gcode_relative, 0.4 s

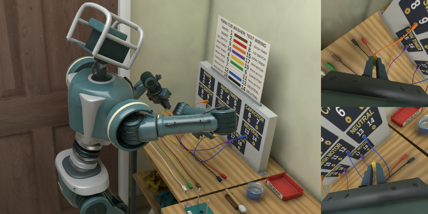R 480 -124 157, 72 -10 -69, -41 -86 -30, 11. L 472 233 117, 55 0 -83, 44 -85 29, 11. Base. Camera -505 -1315 1149, 45 74 -49, 87 -49 5

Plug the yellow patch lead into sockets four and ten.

T1 G91 G1 X52.3 Y68.4 Z42.5 A-1.0 B8.7 C11.8 S0.0
T2 G91 G1 X16.2 Y-29.3 Z16.6 A-0.2 B0.0 C-6.6 S0.0
